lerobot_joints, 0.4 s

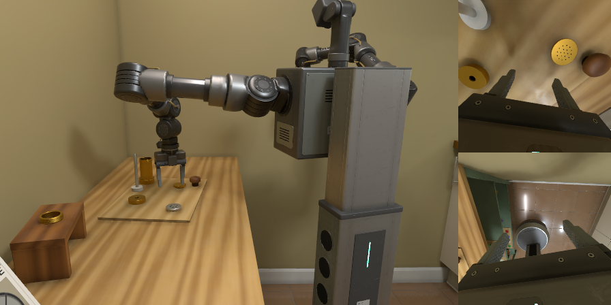R joints 121 13 -123 76 -72 35 150, 607 -181 1082, 0 0 -100, 0 -100 0, 110. L joints -43 100 21 123 -67 -5 134, 324 510 874, 0 0 -100, 10 -99 0, 76. Torso joints 729. Base. Camera -897 639 1283, 93 -28 -23, -28 -96 0
{"right_j1.pos": 121.0, "right_j2.pos": 12.6, "right_j3.pos": -123.3, "right_j4.pos": 76.1, "right_j5.pos": -72.5, "right_j6.pos": 35.3, "right_j7.pos": 150.0, "right_grip.pos": 100, "left_j1.pos": -42.5, "left_j2.pos": 100.5, "left_j3.pos": 20.7, "left_j4.pos": 123.4, "left_j5.pos": -67.0, "left_j6.pos": -5.4, "left_j7.pos": 133.7, "left_grip.pos": 69, "t1.pos": 728.6, "forward.pos": 0.0, "left.pos": 0.0, "turn_left.pos": 0.0}

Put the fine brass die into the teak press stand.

{"right_j1.pos": 121.2, "right_j2.pos": 12.5, "right_j3.pos": -123.4, "right_j4.pos": 76.0, "right_j5.pos": -72.7, "right_j6.pos": 35.6, "right_j7.pos": 149.9, "right_grip.pos": 100, "left_j1.pos": -41.6, "left_j2.pos": 102.3, "left_j3.pos": 21.6, "left_j4.pos": 124.0, "left_j5.pos": -67.5, "left_j6.pos": -3.5, "left_j7.pos": 118.0, "left_grip.pos": 69, "t1.pos": 726.1, "forward.pos": 0.0, "left.pos": 0.0, "turn_left.pos": 0.0}
